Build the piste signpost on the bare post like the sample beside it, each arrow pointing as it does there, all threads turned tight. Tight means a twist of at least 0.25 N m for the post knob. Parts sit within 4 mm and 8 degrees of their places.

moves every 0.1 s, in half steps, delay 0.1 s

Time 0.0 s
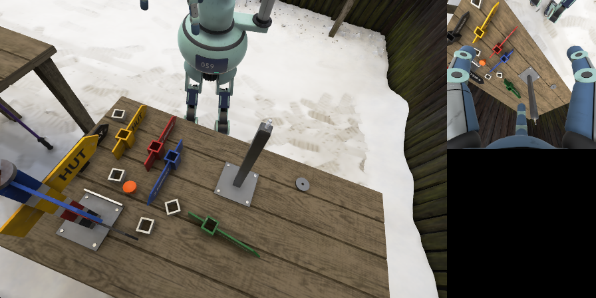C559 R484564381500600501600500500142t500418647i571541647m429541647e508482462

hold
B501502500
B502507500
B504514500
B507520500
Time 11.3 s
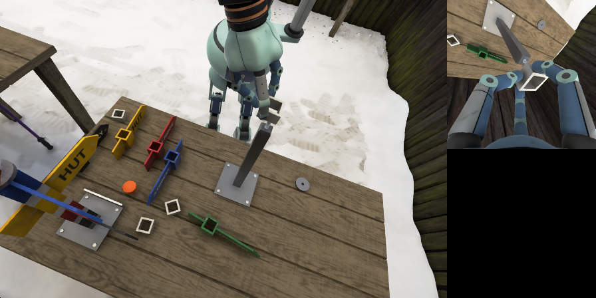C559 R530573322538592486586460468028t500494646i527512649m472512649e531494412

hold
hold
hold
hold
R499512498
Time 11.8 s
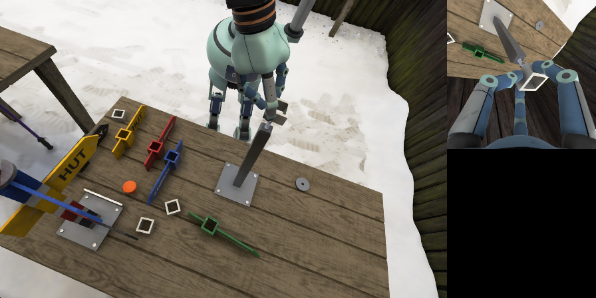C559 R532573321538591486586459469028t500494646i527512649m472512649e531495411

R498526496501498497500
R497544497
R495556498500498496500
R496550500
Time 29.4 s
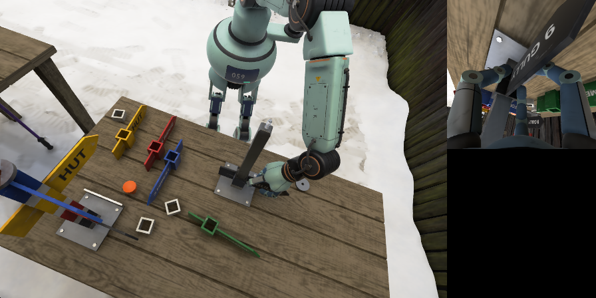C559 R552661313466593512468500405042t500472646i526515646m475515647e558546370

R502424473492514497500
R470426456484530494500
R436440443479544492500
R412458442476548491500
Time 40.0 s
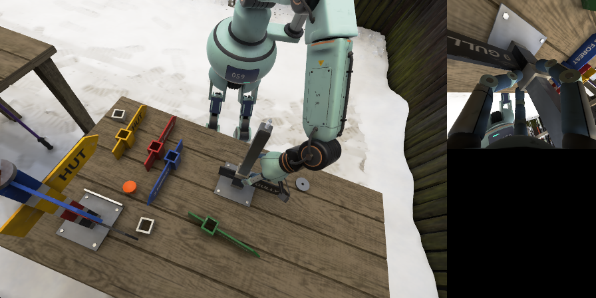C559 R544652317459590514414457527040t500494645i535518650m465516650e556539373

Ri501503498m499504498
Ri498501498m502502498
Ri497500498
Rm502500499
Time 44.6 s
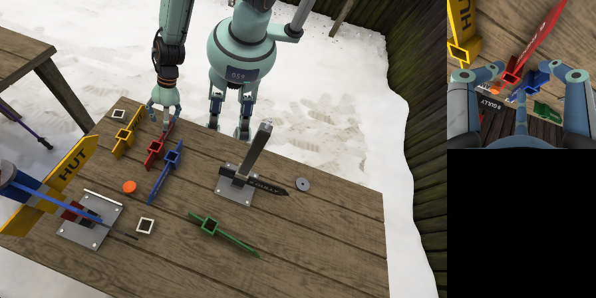C559 R466654365488594469595502470061t500462646i534519647m467519647e499513402

R499506498t500506500i495497500m506497500
R499514494501500497500t500512500i489494500m511494500
R500528489503498497500t500512500
R498542486503498497500t500504499i494497498m507496498
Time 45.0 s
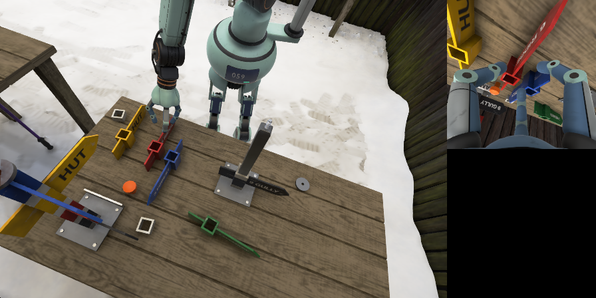C559 R466655364489595469595502470050t500468647i529517647m472516647e498514401

R497550484t500514495i481489492m519489491
R496550485t500505499i494496498m507496498
R497538488t500512496i487492494m514492494
R497526493t500494503i508504504m491505504
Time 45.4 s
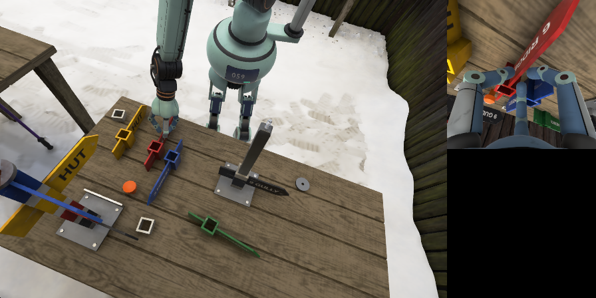C559 R466665361491595471596501471018t500481644i514508642m487508642e495523396

R498512496i508505504
hold
hold
hold
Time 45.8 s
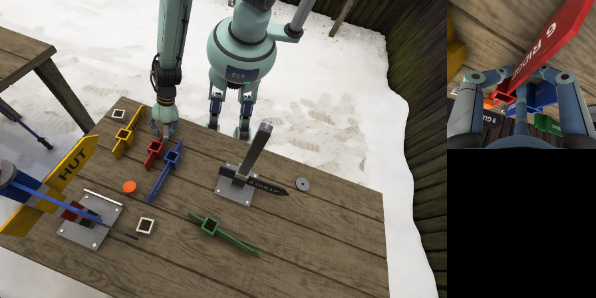C559 R466669360490595471596501471033t500475647i521512646m479512646e493526394

Rt500505500i497498500m503498500
hold
Rt500505500i496498500m504498500
Rt500505500i496498500m504498500
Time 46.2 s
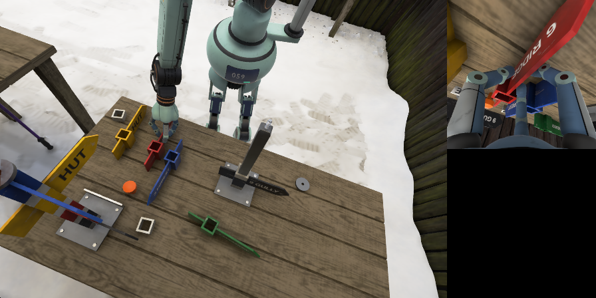C559 R466669360490595471596501471027t500480647i519511646m481511646e493526394

Rt500505500i496498500
Rt500505500i496498500m504498500
Rt500505500i496498500m504498500
Rt500505500i496498500
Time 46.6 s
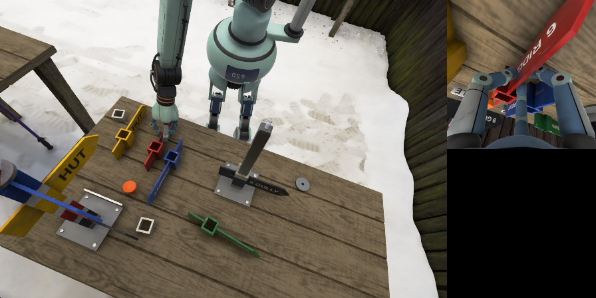C559 R466669360490595471596501471017t500485647i515509646m485509646e493526394

Rt500506500i496498500m504498500
Rt500500499i496497500m504498500
Rt500499499i496497500m499500500
Ri495496500
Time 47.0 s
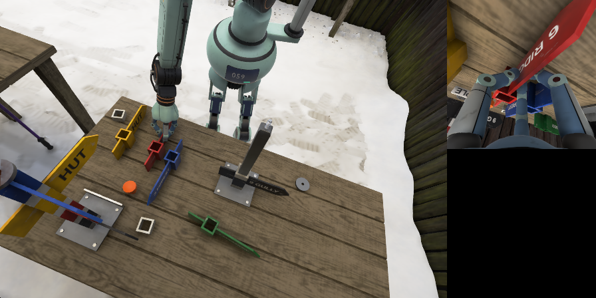C559 R466669360490595471596501471010t500487647i511508647m489508647e494526394

Ri495496500m498500500
Ri495496499
Rt500507497i492494494m508496496
Rt500519489i478486482m522487485
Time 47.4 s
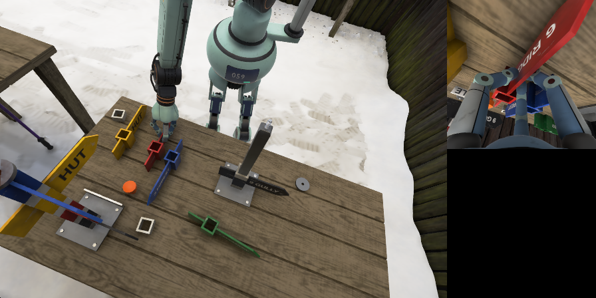C559 R466669360490595471596501471009t500486647i506505648m487507646e494526394

Rt500529480i470480469m532481472
Rt500531478i470479468m531482471
R500498500t500530479i469480467
R500486500t500529480
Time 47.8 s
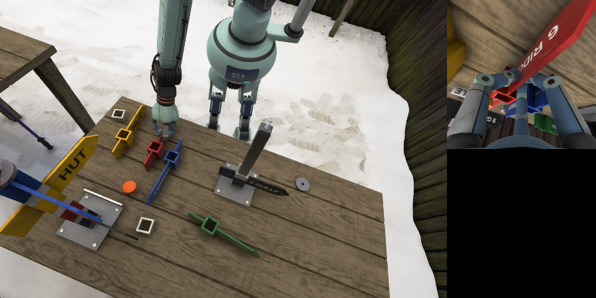C559 R466669360490595471596501471000t500489645i503504645m493505643e493526394

R502468499499500503500
R503440492495498504500
R504414485492492506500
R511398476487482506500
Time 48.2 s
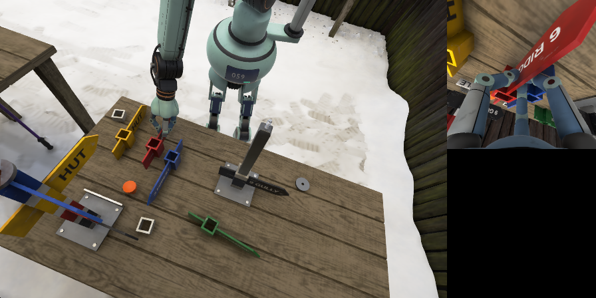C559 R466659359489594468596502472000t500489645i503505645m493505643e496521396

R521396467485472504500
R528400464486466504500
R534406468489462500500
R541410469491460499500
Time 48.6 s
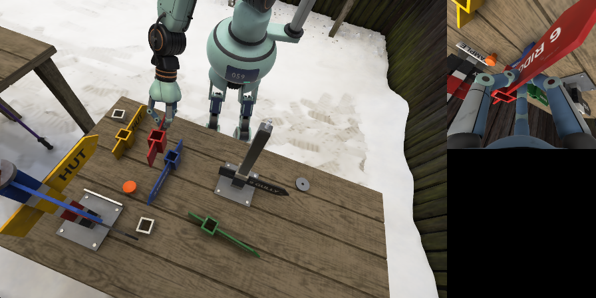C559 R471637352494590457600504493000t500489645i503505645m493505643e506506406

R544412470493458499500
R548412471495456498500
R551408472497454499500
R551406467499454498500
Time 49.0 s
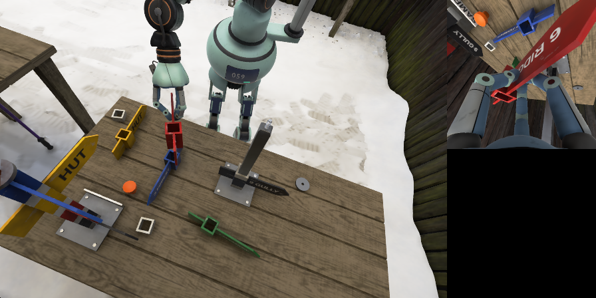C559 R482617345509588453597503525000t500489645i503505645m493505643e514497414

R555400461499454498500
R555398457501456497500
R555396457501458497500
R557394456499458498500
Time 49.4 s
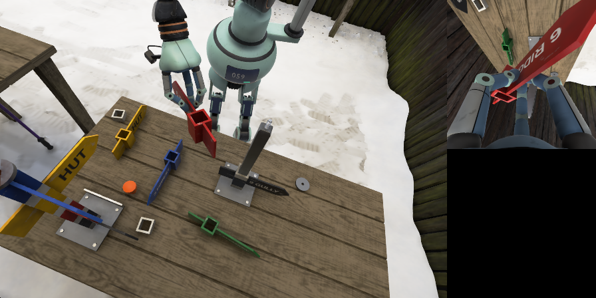C559 R494595337525588460583502556000t500489645i503505645m493505643e522492419

R560394457500460500500
R565402459502458504500
R573410462504456505500
R579434471507456506500
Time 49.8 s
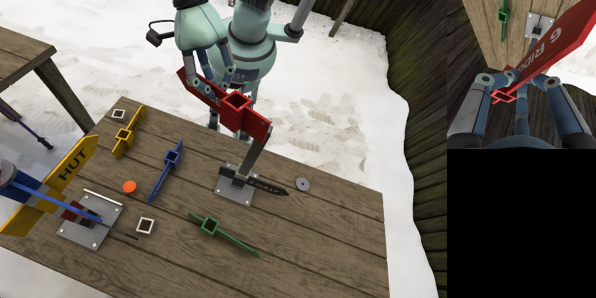C559 R508573329534590471561503579000t500489645i503505645m493505643e527491420

R576464478510458509500
R559486486510468509500
R540498492507478506500
R518502497
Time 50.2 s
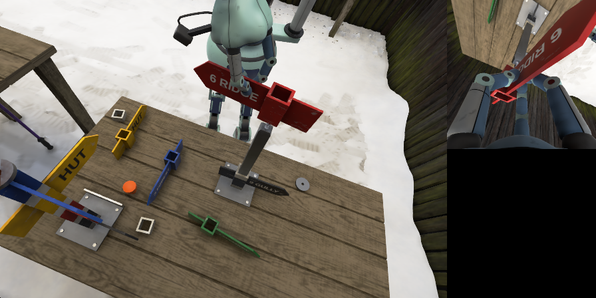C559 R523566325533593487537499593000t500489645i503505645m493505643e530493415

R504500500
R500498500499500498500
hold
R500502500
